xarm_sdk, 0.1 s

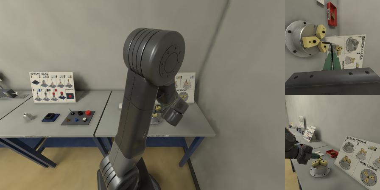R 330 -376 1030, 82 -29 -49, 46 -16 87, 4. Base. Camera -92 -36 1543, 72 -32 -62, -40 -92 0
arm.set_servo_cartesian([330.5, -375.7, 1029.6, 119.2, 0.1, 70.5])
arm.set_gripper_position(34)
base.move(0.0, 0.0, 0.0)

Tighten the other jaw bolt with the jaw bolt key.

arm.set_servo_cartesian([356.8, -398.9, 1036.9, 121.4, 0.7, 83.0])
arm.set_gripper_position(0)
base.move(0.1, -0.1, 0.0)
